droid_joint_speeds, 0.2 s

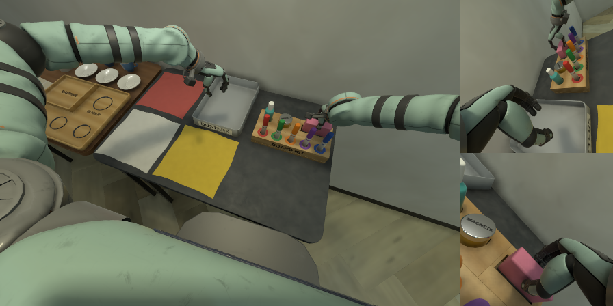R joints 86 39 -110 78 62 -48 104, 593 -154 91, 0 0 -100, 100 -6 -1, 26, tips 12 19 104, 17 58 105, 4 58 105. L joints 76 68 -83 96 102 -41 10, 536 213 202, 0 0 -100, -72 69 0, 34, tips 12 -16 104, 17 -63 105, 3 -62 105. Torso joints 325. Base. Head 17 57. Camera 86 21 638, 47 16 -87, 29 -96 -2

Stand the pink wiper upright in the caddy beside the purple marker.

[-0.10, -0.08, 0.01, -0.13, -0.08, 0.05, 0.00, 0.87, 0.005, 0.000, 0.000, 0.000, 0.000, 0.000, 0.000, 0.000, 0.000, 0.00, 0.00, 0.00, 0.00, 0.00, 0.00, 0.00, 0.57, 0.000, 0.000, 0.000, 0.000, 0.000, 0.000, 0.000, 0.000, 0.000, 0.000, 0.000, 0.000, 0.00, 0.00, 0.00]
